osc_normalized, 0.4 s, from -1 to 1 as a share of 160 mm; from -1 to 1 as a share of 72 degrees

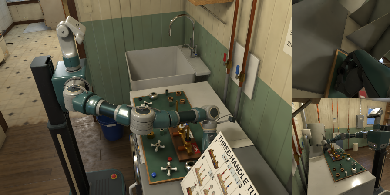R 651 -401 7, -1 0 -100, -17 -99 0, 9, tips 17 29 106, 18 64 107, 6 43 66, -10 41 58, -21 40 53. Base. Camera 296 -1163 903, 8 83 -55, 99 -13 -6

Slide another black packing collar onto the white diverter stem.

[-0.004, -0.005, 0.029, 0.000, 0.000, 0.000, 0.86, 0.000, 0.000, 0.000, 0.000, 0.000, 0.000, 0.000, 0.006, -0.003, 0.000, 0.000, 0.000, 0.000, 0.000, 0.000, 0.000, 0.000, 0.000]
